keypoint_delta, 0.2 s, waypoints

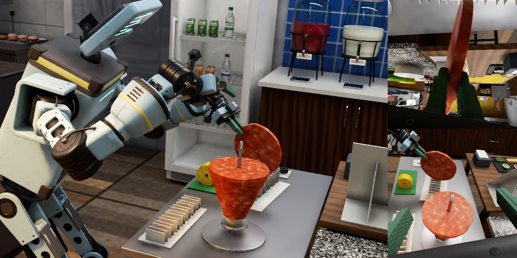R 74 356 1425, 50 43 75, 86 -36 -36, 110. L 218 605 1897, 65 63 -43, 63 -13 76, 13. Base. Camera 869, 2 30 95, 100 -5 0

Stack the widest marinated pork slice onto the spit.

R499500500 L486488482503466465517469490 B500500500
